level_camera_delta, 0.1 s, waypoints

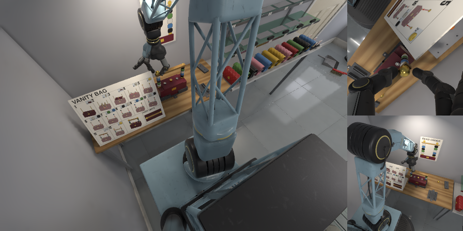R -95 574 637, 0 100 0, -94 0 35, 31, tips 0 -28 176, 30 125 157, 0 26 178, -30 125 157. Camera 799, 0 86 51, 100 0 0

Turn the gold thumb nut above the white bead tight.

R500500499500503500490t500504500i500499501m500495500r500499501
